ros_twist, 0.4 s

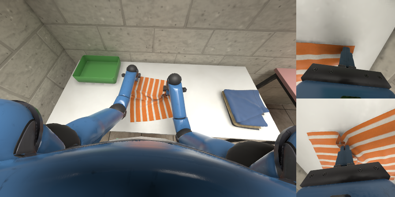R 510 -109 79, 17 0 -98, -98 -1 -17, 3. L 692 163 16, 42 1 -91, 91 1 42, 0. Base. Head 5 62. Camera 92 5 764, 47 4 -88, 9 -100 0

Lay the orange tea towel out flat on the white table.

right_twist: {linear: {x: 0.000, y: 0.000, z: 0.000}, angular: {x: 0.00, y: 0.00, z: 0.00}}
right_gripper: {position: 0.004}
left_twist: {linear: {x: 0.001, y: 0.000, z: 0.017}, angular: {x: 0.00, y: 0.00, z: 0.00}}
left_gripper: {position: 0.000}
cmd_vel: {linear: {x: 0.000, y: 0.000}, angular: {z: 0.000}}
head: {pan: 0.00, tilt: 0.00}
